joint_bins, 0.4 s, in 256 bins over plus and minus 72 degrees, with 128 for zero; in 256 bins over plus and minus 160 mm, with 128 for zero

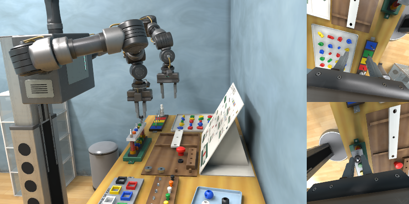R joints 101 -15 -107 99 -69 7 -66, 384 83 134, 0 0 -100, 100 0 0, 21. L joints 113 37 -121 112 -67 10 -107, 493 278 181, 1 0 -100, -100 0 -1, 54. Torso joints 720. Base. Camera 687 -1191 502, -18 96 -23, 98 17 -6

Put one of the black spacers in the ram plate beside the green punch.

124 127 124 126 130 124 127 0 128 128 128 128 128 128 128 124 128 128 128 128
